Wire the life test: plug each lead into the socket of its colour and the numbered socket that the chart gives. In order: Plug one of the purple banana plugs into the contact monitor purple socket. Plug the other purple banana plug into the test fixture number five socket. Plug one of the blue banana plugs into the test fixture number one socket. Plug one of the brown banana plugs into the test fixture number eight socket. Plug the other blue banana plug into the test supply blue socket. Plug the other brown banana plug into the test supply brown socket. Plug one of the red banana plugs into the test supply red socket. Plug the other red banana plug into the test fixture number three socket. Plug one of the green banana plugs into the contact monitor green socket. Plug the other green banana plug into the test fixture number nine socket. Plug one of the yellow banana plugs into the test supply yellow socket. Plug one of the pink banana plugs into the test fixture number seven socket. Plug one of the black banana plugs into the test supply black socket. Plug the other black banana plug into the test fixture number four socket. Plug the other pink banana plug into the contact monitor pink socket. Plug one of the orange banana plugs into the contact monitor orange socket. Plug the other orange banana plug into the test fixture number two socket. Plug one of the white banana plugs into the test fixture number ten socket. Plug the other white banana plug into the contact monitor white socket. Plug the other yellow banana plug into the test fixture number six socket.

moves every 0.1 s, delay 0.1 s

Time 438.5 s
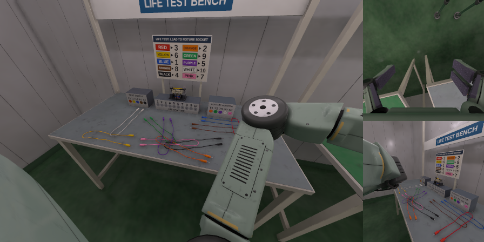C537 R618592252500600500413500550120e554548314 E531537

hold
E491503
E467510
E433521
E401531
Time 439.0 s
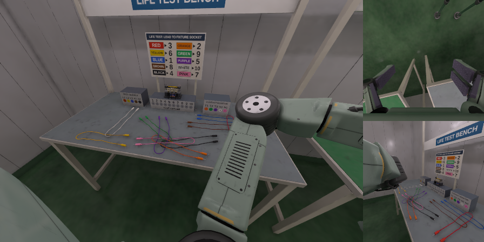C539 R615591265500600500409500540120e544548319 E524539

E378539
E370541
E378538
E403530
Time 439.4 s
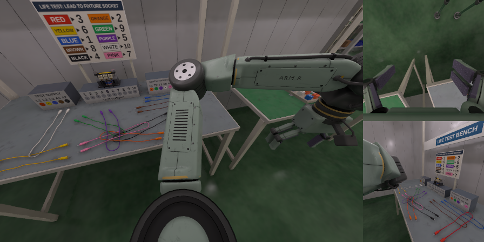C547 R586588312500600500400500496120e499544330 E498547

E438519
hold
hold
hold
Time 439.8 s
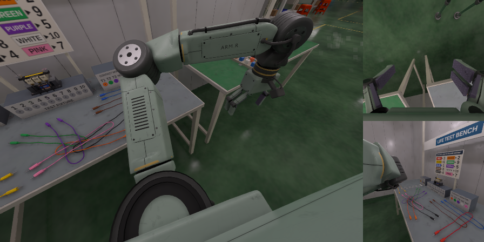C552 R561586333500600500405500469120e472543326 E482552

hold
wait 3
B504503506
B513508517
B523514529
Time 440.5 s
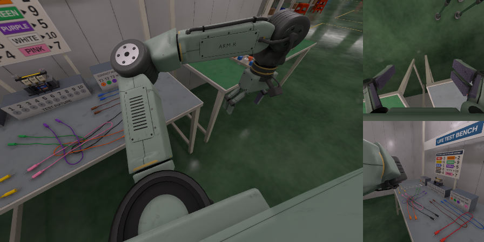C552 R560586333500600500405500469120e469543327 E482552

B532520541
B540526552
B546530561
B551534568
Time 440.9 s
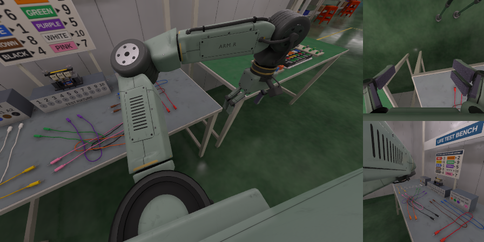C552 R560586333500600500405500468120e471543326 E482552

B554537572
B556538574
B555538574
B553536571
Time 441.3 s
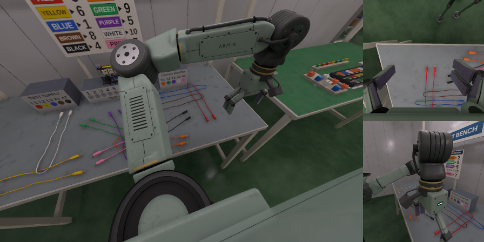C552 R560586333500600500405500468120e472543326 E482552

B549533565
B543529558
B537525550
B529519538
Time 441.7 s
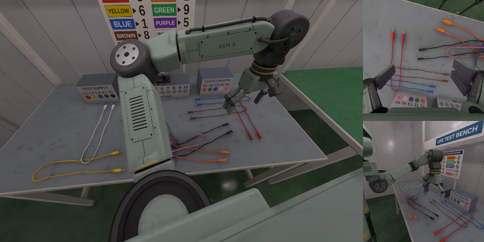C552 R560586333500600500405500468120e472543326 E482552

B520512527
B510505513
hold
hold
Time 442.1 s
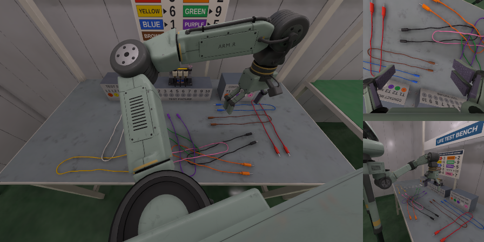C552 R560586333500600500405500469120e472543326 E482552

hold
hold
R499501501500500500460
R494504502500500500460
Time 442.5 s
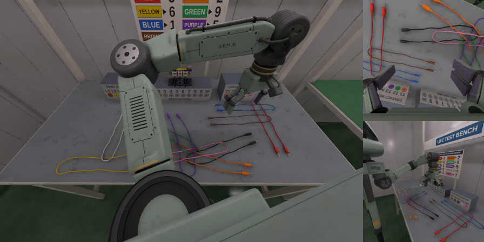C552 R560586333500600500405500468120e472543326 E482552

R486508505500499500460
R472515511500499500460
R460522517500498500460
R451527519500497500460
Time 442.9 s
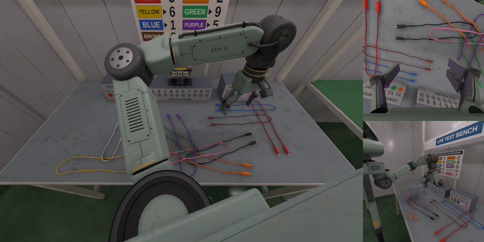C552 R554590336500600500405500468101e465546325 E482552

R448529520500497500460e455520483
R445531522500498500460e455521479
R446530522500498500463e459522478
R445531521500496501500e461522476
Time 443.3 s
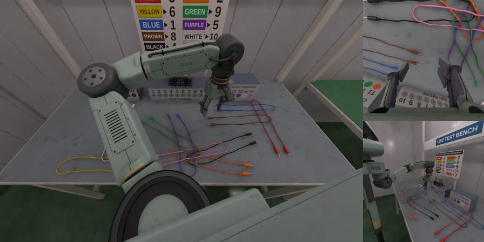C552 R532602344501600500407501464064e446555318 E482552

R447530521500494501500e466521476
R451529519500492501500e471519477
R457526517500491501500e478513480
R468519513500492501500
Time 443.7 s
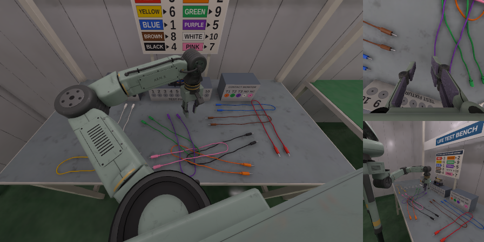C552 R507617354500600500411500455037e429566306 E482552

R481511508500494500500
R492505503
hold
hold
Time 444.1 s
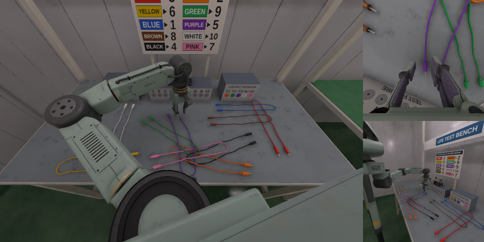C552 R500621356501600499414500449037e427567303 E482552

hold
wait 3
R501500500
hold
hold
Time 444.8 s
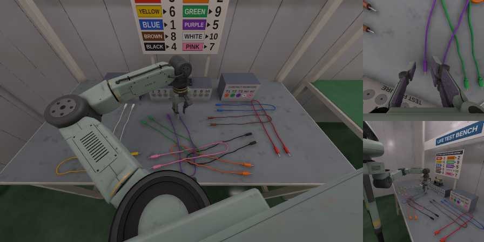C552 R500621356500600500414500449037e427567304 E482552

hold
R501507501501499500484
R501515502
R501519502
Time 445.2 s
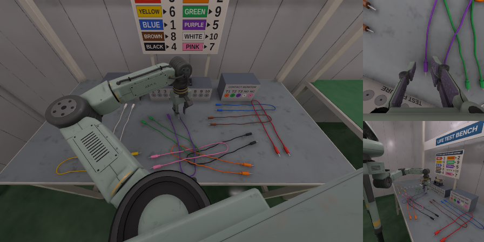C552 R500623357500600500414500448033e427568304 E482552

R500517501
R500510500
R501508500499500500479
hold
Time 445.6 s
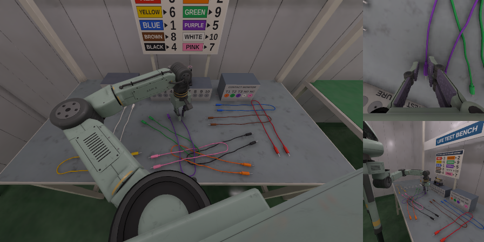C552 R500627357500600501415500448020e427571305 E482552

hold
hold
hold
hold
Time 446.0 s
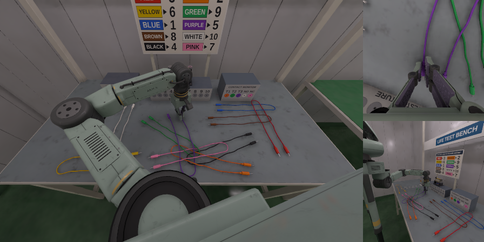C552 R500627357499600500415499448007e427571305 E482552

hold
R500501501500500500500
R499501500
hold
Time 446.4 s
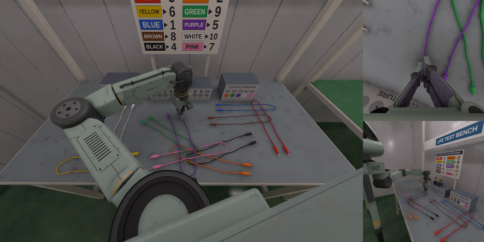C552 R501626357500600501415500448000e427570305 E482552

hold
hold
hold
R500500500
hold
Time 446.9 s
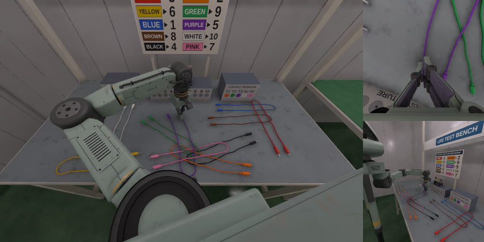C552 R500627357500600501415500448000e427570304 E482552

hold
hold
R500500500500500500515
hold
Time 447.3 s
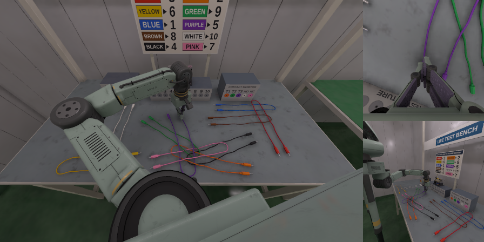C552 R501627357500600501415500448000e427570304 E482552

hold
R500501500
hold
hold
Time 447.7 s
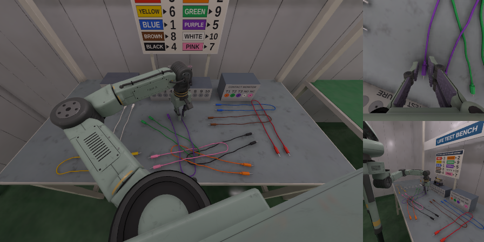C552 R501627357500600501415500448021e427570304 E482552

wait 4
R499500500
hold
hold
hold
R501507500499502500500
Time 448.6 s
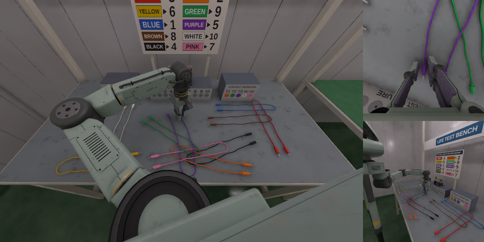C552 R500627357500600501415500448021e427571304 E482552

R502513500499505499500
R503512501500505499500
R503509501500505500500
hold
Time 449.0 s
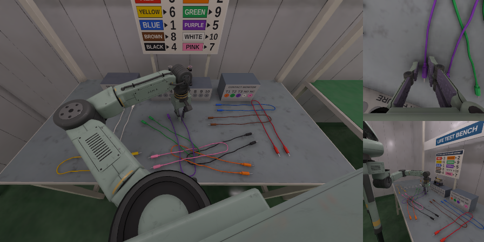C552 R501629358500600500412500453022e427573305 E482552

R502509501499502499490
R501509501500501499490
R502509501500500499490
R501509501499500500492
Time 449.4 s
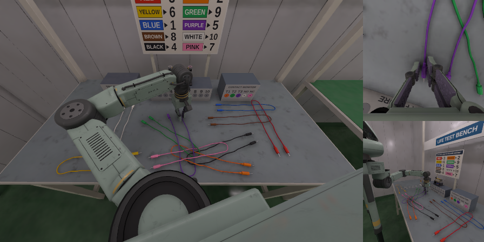C552 R501629358500600500411500455013e428573306 E482552

R501509500500500500494
R501509500500500499494
R501509500499500499494
hold
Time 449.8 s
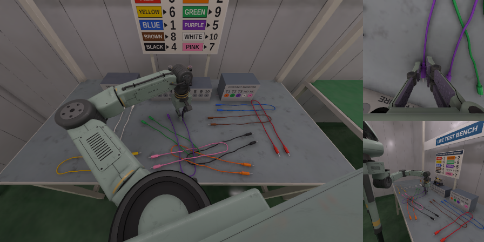C552 R501629358500600500411500454011e428573306 E482552

hold
hold
R501501500
R502491501
R508474501500502499500e504485503
